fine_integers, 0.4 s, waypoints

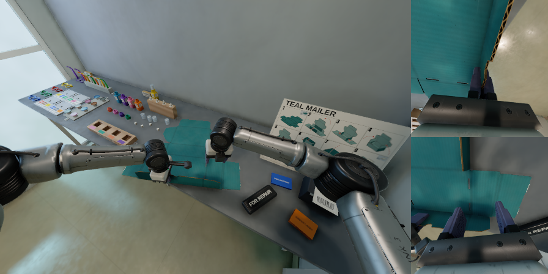R 571 -42 867, 11 10 -99, 10 -99 -9, 60. L 513 165 804, 0 0 -100, -99 13 0, 2. Head 0 47. Camera 240 0 1352, 68 0 -73, 0 -100 0
57087,-4233,86705,-30419,-1384,-1701,5967,51341,16531,80421,20670,-23616,-10,213,-9,8210

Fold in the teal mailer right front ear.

47294,-5300,85926,-30582,-6757,-300,5967,51289,16517,80226,20658,-23619,-64,4,17,8209
